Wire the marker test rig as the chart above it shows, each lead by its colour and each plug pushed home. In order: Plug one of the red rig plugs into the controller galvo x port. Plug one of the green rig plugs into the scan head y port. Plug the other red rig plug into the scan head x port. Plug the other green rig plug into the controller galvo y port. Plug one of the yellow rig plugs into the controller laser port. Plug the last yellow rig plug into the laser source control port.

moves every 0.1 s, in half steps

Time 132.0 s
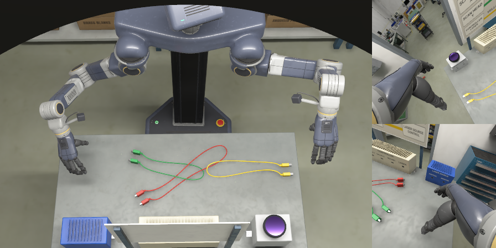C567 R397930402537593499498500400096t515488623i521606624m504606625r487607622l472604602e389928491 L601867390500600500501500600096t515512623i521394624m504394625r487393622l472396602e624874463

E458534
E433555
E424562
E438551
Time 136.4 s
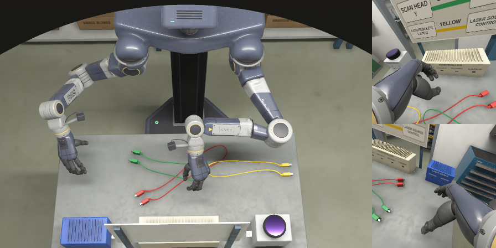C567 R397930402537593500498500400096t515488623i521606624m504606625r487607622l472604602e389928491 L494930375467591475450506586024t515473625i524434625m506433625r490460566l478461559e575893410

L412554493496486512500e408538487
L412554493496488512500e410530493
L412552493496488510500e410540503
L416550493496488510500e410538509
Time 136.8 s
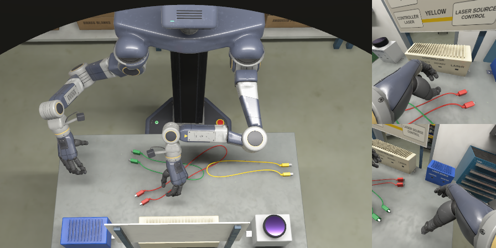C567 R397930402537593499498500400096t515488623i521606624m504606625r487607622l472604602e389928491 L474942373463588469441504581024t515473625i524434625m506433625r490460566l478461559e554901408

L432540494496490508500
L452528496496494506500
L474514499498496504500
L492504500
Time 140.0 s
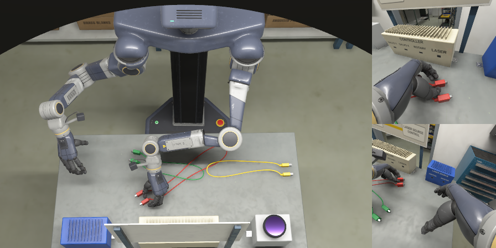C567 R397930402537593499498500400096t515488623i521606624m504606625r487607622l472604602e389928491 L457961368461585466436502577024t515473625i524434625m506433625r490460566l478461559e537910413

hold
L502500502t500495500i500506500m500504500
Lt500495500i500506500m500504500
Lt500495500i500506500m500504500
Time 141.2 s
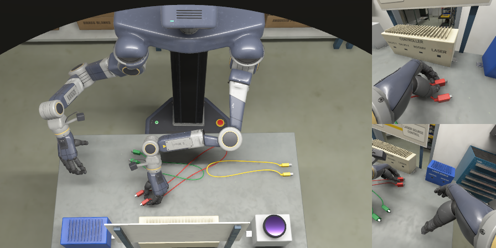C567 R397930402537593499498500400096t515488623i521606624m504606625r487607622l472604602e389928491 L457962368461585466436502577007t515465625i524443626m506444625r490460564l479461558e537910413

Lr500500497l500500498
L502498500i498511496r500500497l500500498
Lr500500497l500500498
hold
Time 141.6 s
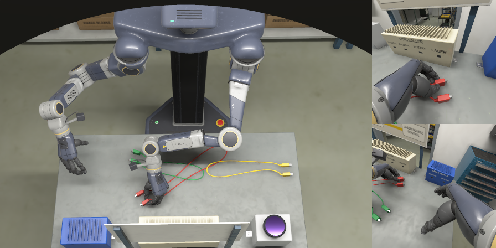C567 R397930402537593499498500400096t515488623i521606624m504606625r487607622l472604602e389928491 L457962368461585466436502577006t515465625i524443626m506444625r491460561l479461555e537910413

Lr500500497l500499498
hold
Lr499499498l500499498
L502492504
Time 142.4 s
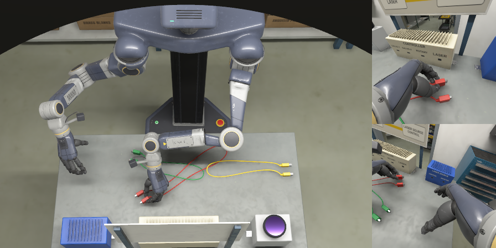C567 R397930402537593499498500400096t515488623i521606624m504606625r487607622l472604602e389928491 L458954370461585466436502577006t515465624i524443626m506444625r490459557l478458551e538908412

L509448518r500499499e506476490
L506466512e502486494
L504486506
hold
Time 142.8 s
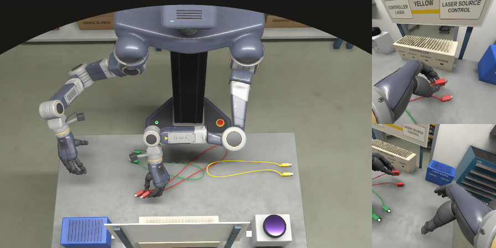C567 R397930402537593499498500400096t515488623i521606624m504606625r487607622l472604602e389928491 L459947372461585465436502577006t515465624i524443626m506444625r490458556l478458551e539904410

L502498502
hold
hold
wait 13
L506498502500498506500
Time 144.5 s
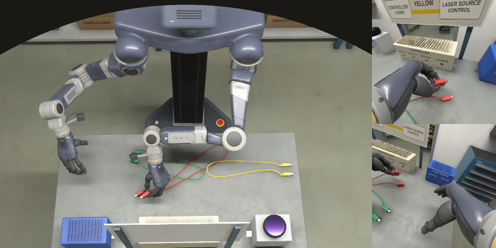C567 R397930402537593499498500400096t515488623i521606624m504606625r487607622l472604602e389928491 L459947372460585465436502577006t515465624i524443626m506444625r490458556l478458551e539904410

L512498500504494510500
L522498499508490516500
L528500499513488524500
L532502497515486528500
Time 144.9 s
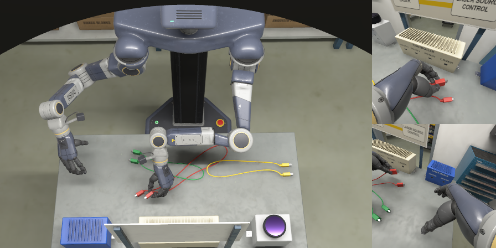C567 R397930402537593499498500400096t515488623i521606624m504606625r487607622l472604602e389928491 L463947372451581468431486571006t515465624i524443626m506444625r490458556l478458551e545908411

L534502497515486528500e548522507
L534500497515484530500e550520508
L534500497515484530500
L534500499515484530500
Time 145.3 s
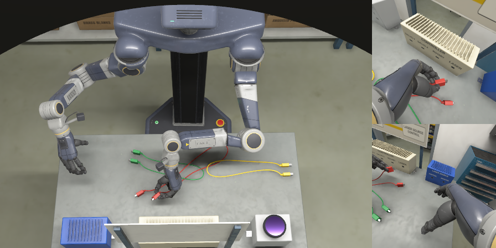C567 R397930402537593499498500400096t515488623i521606624m504606625r487607622l472604602e389928491 L469947371439573470429466562006t515465624i524443626m506444625r490458556l478458551e556913413

L534500499517484529500
L534502499517486529500
L534502497515486528500
L534500497515484528500e539528527
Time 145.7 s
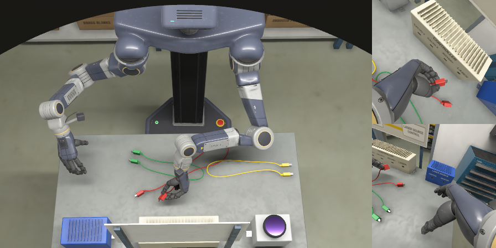C567 R397930402537593499498500400096t515488623i521606624m504606625r487607622l472604602e389928491 L476947370426560470433442546006t515465624i524443626m506444625r490458556l478458551e565921419

L534500499515484530500e539528531
L532502499515484530500e535532535
L532502499515484530500e531532537
L532500499515484530500
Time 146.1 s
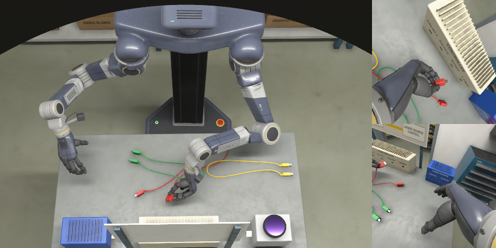C567 R397930402537593499498500400096t515488623i521606624m504606625r487607622l472604602e389928491 L483947369418546466444423531006t515465624i524443626m506444625r490458556l478458551e573927426

L532500499515486530500
L532502499515486530500
L532502501515484528500
L532502499517484527500
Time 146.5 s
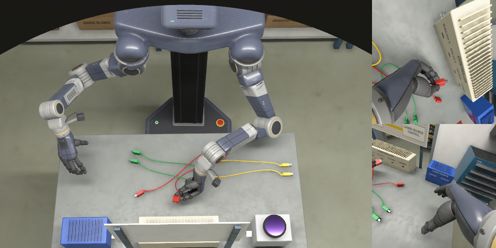C567 R397930402537593499498500400096t515488623i521606624m504606625r487607622l472604602e389928491 L489947369414532461460410515006t515465624i524443626m506444625r490458556l478458551e577935436

L532502499517486529500e513526544
L532502499515486530500e511524546
L532502499515484530500e505526546
L532502501515484530500e499526544
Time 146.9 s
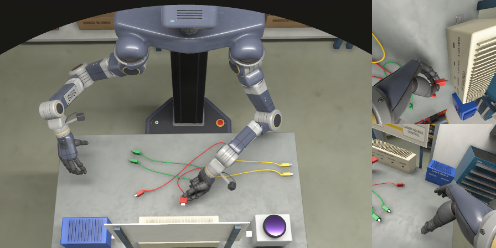C567 R397930402537593499498500400096t515488623i521606624m504606625r487607622l472604602e389928491 L496947368413517453481402500006t515465624i524443626m506444625r490458556l478458551e579941446

L530502499515486528500e497522540
L524508493513488524500e495516530
L520518487509490518500
L513526482506494510500
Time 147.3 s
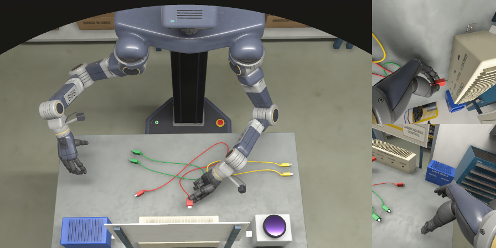C567 R397930402537593499498500400096t515488623i521606624m504606625r487607622l472604602e389928491 L501950365416507447497400491006t515465624i524443626m506444625r490458556l478458551e578945453

L505528478502498506500
L501524482500498502500
L502516488
L502508494
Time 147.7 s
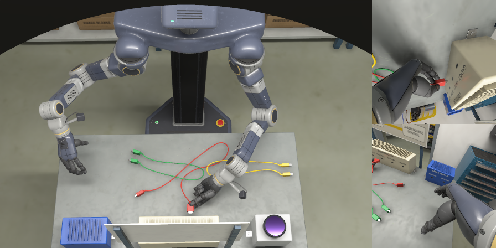C567 R397930402537593499498500400096t515488623i521606624m504606625r487607622l472604602e389928491 L501954361416506446499400490006t515465624i524443626m506444625r490458556l478458551e577945453

hold
hold
hold
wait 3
L502498496500502500500
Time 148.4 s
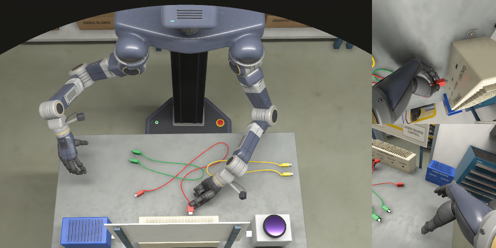C567 R397930402537593499498500400096t515488623i521606624m504606625r487607622l472604602e389928491 L501955361416506446498400491006t515465624i524443626m506444625r490458556l478458551e577945453

L502498490500502498500
L502500486
L502500486
L502498488500502500500
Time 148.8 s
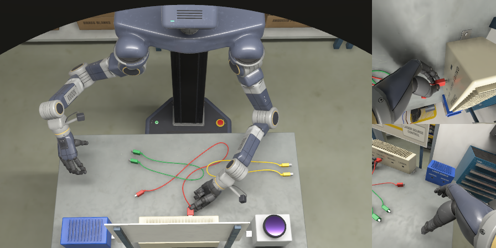C567 R397930402537593499498500400096t515488623i521606624m504606625r487607622l472604602e389928491 L501955358415507447497400491006t515465624i524443626m506444625r490458556l478458551e577943449

L502500492
L502500494
L502498496
hold
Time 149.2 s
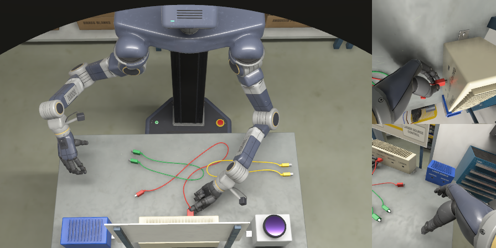C567 R397930403537593499498500400096t515488623i521606624m504606625r487607622l472604602e389928491 L501955356415508448497401490006t515465624i524443626m506444625r490458556l478458551e578942448

hold
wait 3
Lt503472489i497515494m500512494r500499500
L502498498t505464482i496520491m499516491
L504496494t505464482m499517491
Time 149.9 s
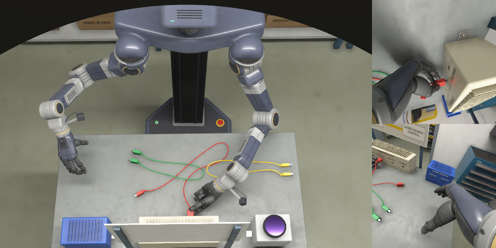C567 R397930403537593499498500400096t515488623i521606624m504606625r487607622l472604602e389928491 L501955356415508448497401490005t515464625i530445625m506443625r490457556l478458551e578942448

L504490488t505463481
L504484486498498500500i490516493m500518490
L505482482
L507484476
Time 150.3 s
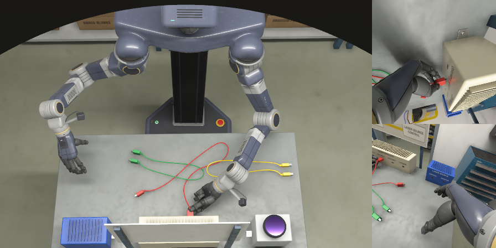C567 R397930403537593499498500400096t515488623i521606624m504606625r487607622l472604602e389928491 L501954356415509449496401489005t517463624i527441627m506444625r490457556l478458551e578941446

L509486470i492522491
L509490470e505486482
L509492470
hold
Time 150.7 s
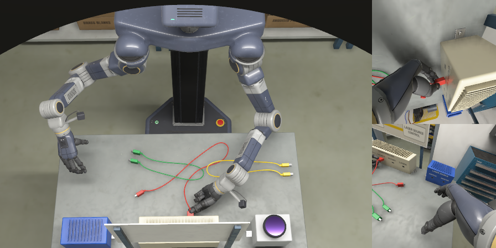C567 R397930403537593499498500400096t515488623i521606624m504606625r487607622l472604602e389928491 L501954355414509450496401489005t517463624i521441627m506444624r490457556l478458551e579939443

L509492472
L507498482
L506504492
L506504492
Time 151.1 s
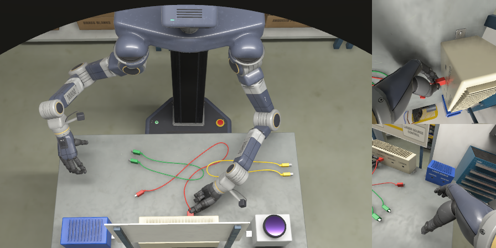C567 R397930403537593499498500400096t515488623i521606624m504606625r487607622l472604602e389928491 L501954355414508449496401490005t517463624i521442627m506444624r490457556l478458551e578940445

L506502492
hold
hold
hold
L506500494t502468484i499520491m499515492
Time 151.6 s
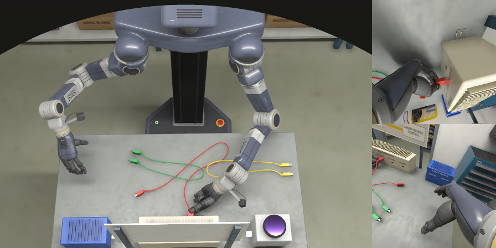C567 R397930403537593499498500400096t515488623i521606624m504606625r487607622l472604602e389928491 L501954355415508449497401490005t517463624i521442627m507444625r490457556l478458551e578941445

L504498498t500483493i500511495m499506497r500500503l501501503
L504496498t498501499i501498498m499496500r500502507l501503505
L504496500t497507500i500494499m498491501r500502508l500501504
Lt498508500i500494499m500491501l500501502
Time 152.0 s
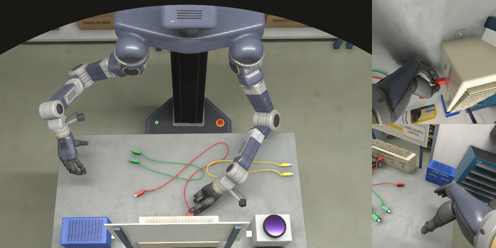C567 R397930402537593500498500400096t515488623i521606624m504606625r487607622l472604602e389928491 L501954355415508447497401490014t516467624i524438625m506437625r490459564l478460556e578941446

L502498508t499507501i500495500m499493501r500501503l500500502
L506496512t499503500i500498500m500498500
L514494516m500501500l500500502
L523492523t500499500i500501500l500500502
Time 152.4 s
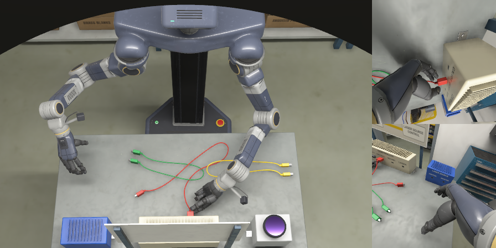C567 R397930402537593499498500400096t515488623i521606624m504606625r487607622l472604602e389928491 L503954357415508447497401490022t515472624i524435625m506434625r490460566l478461558e578942448

L529484533
L525468543
L517454547498502498500e513504522
L503450546496506496500e514498510
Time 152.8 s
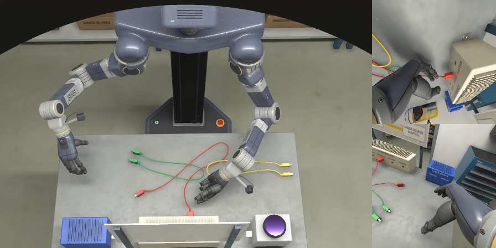C567 R397930403537593499498500400096t515488623i521606624m504606625r487607622l472604602e389928491 L507946366415508448496400492020t515471624i524435625m506435625r490460566l478461559e580944455

L491456540492510492500e510496500
L479474533486516488500e506496496
L473492525480520485500e504496494
L471500523477522483500
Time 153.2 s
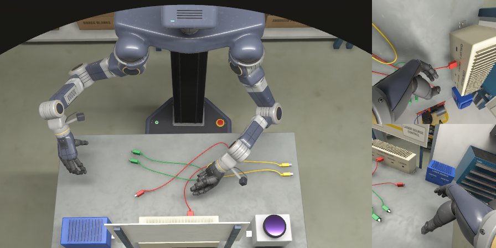C567 R397930402537593499498500400096t515488623i521606624m504606625r487607622l472604602e389928491 L502942373410511458485401504020t515471624i524435625m506435625r490460566l478461559e581944454

L471500521477524483500
L469502521477524483500
L469502521477522483500
L469502521477522481500
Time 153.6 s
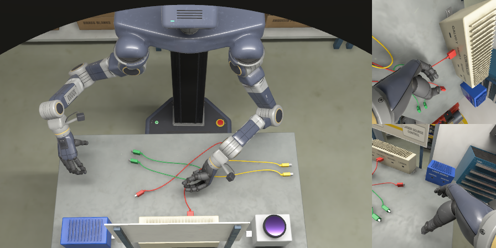C567 R397930402537593499498500400096t515488623i521606624m504606625r487607622l472604602e389928491 L495942377406517470476406522020t515471624i524435625m506435625r490460566l478461559e582943452

L469502523477522481500
L471502521477522483500e505488480
L471502521477522483500
L469500521477522483500
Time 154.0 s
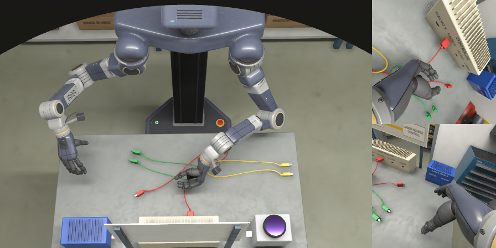C567 R397930402537593499498500400096t515488623i521606624m504606625r487607622l472604602e389928491 L487944383405528483467417545020t515471624i524435625m506435625r490460566l478461559e582940448

L469500523477522483500
L469502523477522481500
L469502521477522481500
L469500521477522483500e495480468
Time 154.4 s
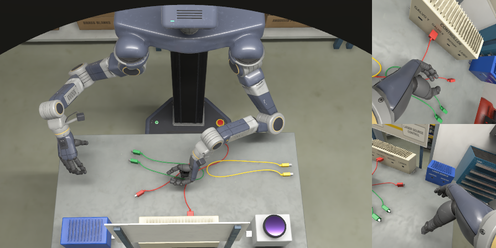C567 R397930402537593499498500400096t515488623i521606624m504606625r487607622l472604602e389928491 L480945387409540494465431564020t515471624i524435625m506435625r490460566l478461559e581937442

L469500523477522483500
L469500523477522483500
L467500523477522483500
L467500523477522483500
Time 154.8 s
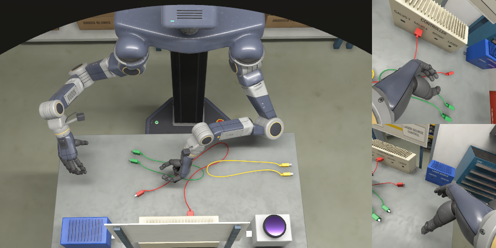C567 R397930402537593499498500400096t515488623i521606624m504606625r487607622l472604602e389928491 L472945392415552501469448580020t515471624i524435625m506435625r490460566l478461559e578933435

L469502523479522481500e481474463
L469502521479522481500e479472461
L467502523477524483500e475476465
L467500523477524483500e473478469
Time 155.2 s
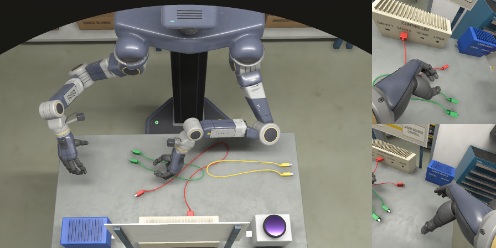C567 R397930402537593499498500400096t515488623i521606624m504606625r487607622l472604602e389928491 L465946397424564506478466592020t515471624i524435625m506435625r490460566l478461559e574928427

L467500523477522483500e469476469
L467500525477522483500
L467502525477522483500
L469502523477522483500
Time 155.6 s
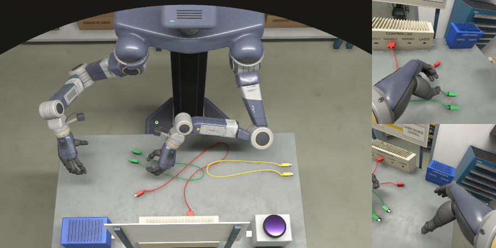C567 R397930402537593499498500400096t515488623i521606624m504606625r487607622l472604602e389928491 L458948402435575506491484598020t515471624i524435625m506435625r490460566l478461559e566923420

L469500523477522483500
L469500525479520483500e457472475
L471502523480518485500e459472479
L479500517486514488500
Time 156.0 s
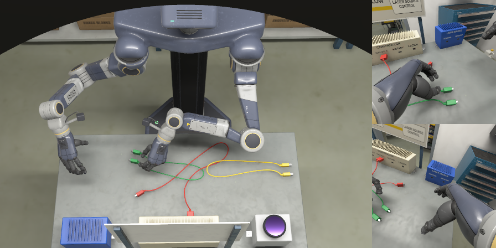C567 R397930402537593499498500400096t515488623i521606624m504606625r487607622l472604602e389928491 L451948406446584503505500600020t515471624i524435625m506435625r490460566l478461559e557917415

L488500512492510492500
L496500506
L500498504498502500500
L502498502
hold
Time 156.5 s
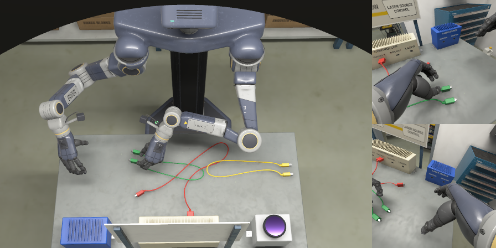C567 R397930402537593499498500400096t515488623i521606624m504606625r487607622l472604602e389928491 L450948407448585502508503600020t515471624i524435625m506435625r490460566l478461559e555916414

hold
L498508502t500502500i500498500m500499500
L492520504
L486534506500502500500i500499500m500499500
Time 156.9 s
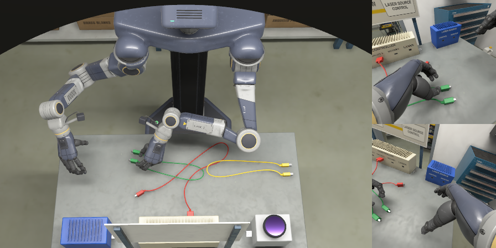C567 R397930402537593499498500400096t515488623i521606624m504606625r487607622l472604602e389928491 L448952407448585502509503600023t515472624i524434625m506434625r490460566l478461559e554917415

L482542507e486514506
L484540506e486512506
L490534504e490512506
L494524502
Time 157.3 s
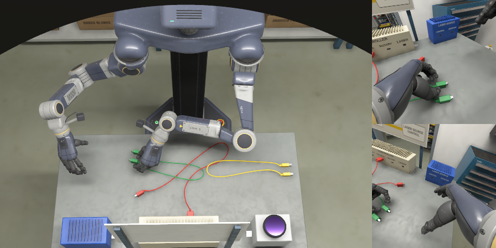C567 R396930402537593499498500400096t515488623i521606624m504606625r487607622l472604602e389928491 L445960408448585503509502600024t515473624i524434625m506434625r490460566l478461559e551920417

L498516504
L500508502
hold
hold
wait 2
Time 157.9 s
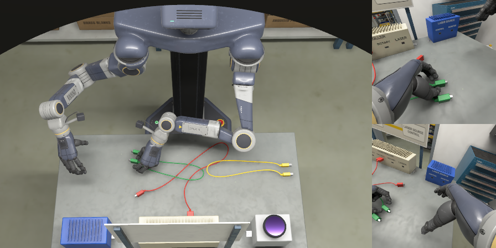C567 R397930402537593499498500400096t515488623i521606624m504606625r487607622l472604602e389928491 L445962408448585503509502600024t515473624i524434625m506434625r490460566l478461559e551921417

L502496504t500494500i500504500m500505500
hold
Li500504500m500505500
Lt500495500i500504500m500505500
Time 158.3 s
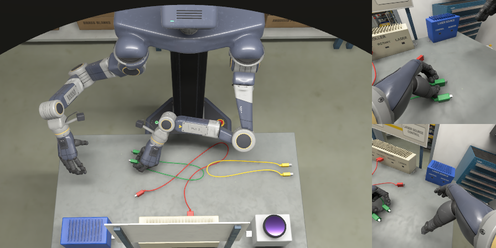C567 R397930402537593499498500400096t515488623i521606624m504606625r487607622l472604602e389928491 L445962408448585503509502600013t515467624i524438625m506439625r490460566l478461559e551921417

Lt500496500i500504500m500505500
Lt500495500i500505500m500505500
Lt500500499i500503500m500500499
Lt501491498i499503499m500505498
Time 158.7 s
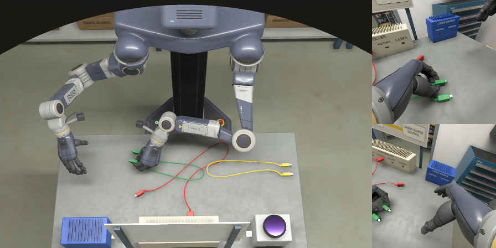C567 R397930402537593499498500400096t515488623i521606624m504606625r487607622l472604602e389928491 L445962408448585503509502600009t515466625i524442626m506442625r490460566l478461559e551921417

L500498502t502484495i498506498m499508497r500500497l501500498
L500496502t502479493i498509497m499510496
L502488502r500500497l501499497
L504476502r500500497
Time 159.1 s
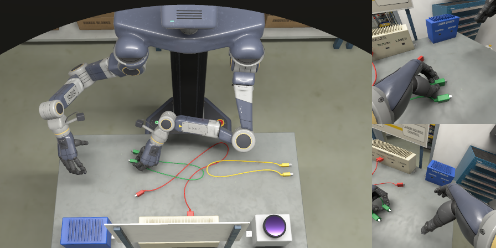C567 R397930402537593499498500400096t515488623i521606624m504606625r487607622l472604602e389928491 L445960408448585503509502600006t515464625i524442626m506443626r490460562l479460556e551921417

L508456500r500500497l500500498e502480488
L510440500r500500497l500500498e501472484
L510444502e502476486
L508458502r500499497l500499498e502482490
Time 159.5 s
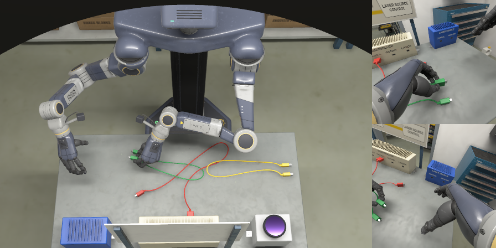C567 R397930402537593499498500400096t515488623i521606624m504606625r487607622l472604602e389928491 L446949408448585503509503600006t515464625i524442626m506443626r491460559l479460554e551916414

L506476500
Ll500499498
Lr499499499l500499498
hold
hold
Lr500499499
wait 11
